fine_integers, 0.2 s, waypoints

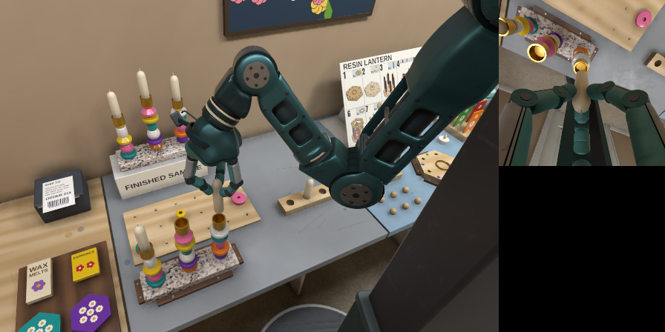R 149 334 275, 1 -1 -100, 31 -95 1, 15, tips 0 -16 151, 13 8 151, -14 8 151. Base. Camera -283 315 730, 73 -7 -68, -7 -100 3
14891,33393,27519,30926,4930,72,1475,0,-1607,15101,1317,760,15106,-1364,788,15119,0,0,0

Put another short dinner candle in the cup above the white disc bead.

14889,33403,26911,30933,4903,70,32,0,93,14198,-721,-433,13724,731,-510,13721,2,-5,1
